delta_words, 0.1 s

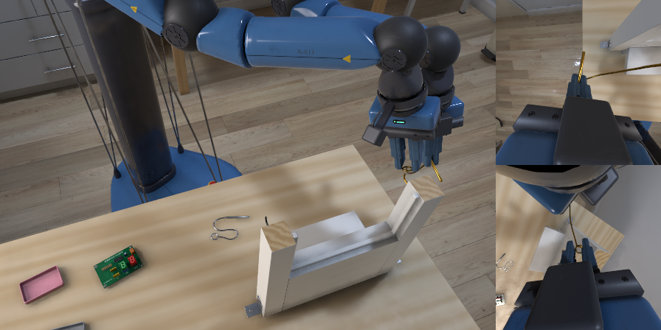R 279 538 434, 33 93 -15, 82 -36 -45, 16. L 362 613 503, 22 94 -27, -97 19 -14, 4. Base. Camera 832, 1 79 62, 100 -1 0

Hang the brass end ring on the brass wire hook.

R left 1 down 10 near 2 close 6 L right 0 close 3
